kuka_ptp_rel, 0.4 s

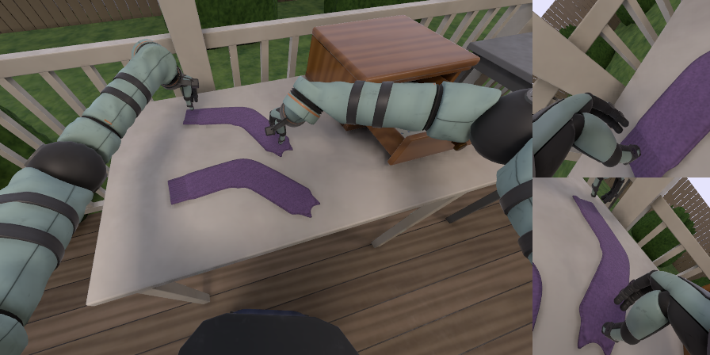R joints 101 40 -87 84 -134 61 -139, 637 -10 827, 0 1 -100, 93 38 0, 28, tips 13 19 104, 17 60 105, 4 60 105. L joints 80 37 -33 47 65 -76 41, 770 265 836, 0 0 -100, -100 -4 0, 28, tips 13 -19 104, 18 -60 105, 4 -60 106. Torso joints 147. Base. Head 2 41. Camera 210 4 1244, 56 3 -83, 4 -100 -1

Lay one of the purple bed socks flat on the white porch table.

R: PTP_REL {A1 -2.49, A2 -0.76, A3 -0.88, A4 -0.14, A5 -2.77, A6 -1.81, A7 2.42}
R: GRIP(28.2)
L: PTP_REL {A1 -2.97, A2 -1.09, A3 -0.71, A4 -0.10, A5 -2.20, A6 4.18, A7 -1.14}
L: GRIP(28.3)
